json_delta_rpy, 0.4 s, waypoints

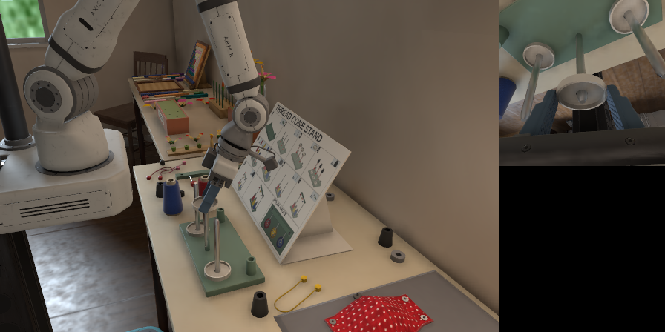R 322 -154 152, -41 15 -90, -35 -94 0, 57. Base. Camera 156 -894 576, 31 86 -41, 94 -34 1

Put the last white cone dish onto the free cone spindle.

{"arm": {"position": {"x": 0.0, "y": 0.0, "z": -70.0}, "rotation": {"roll": 0.0, "pitch": -0.1, "yaw": 0.0}, "grip": 0.48}, "base": {"forward": 0.1, "left": 0.0, "turn_left": 0.0}}
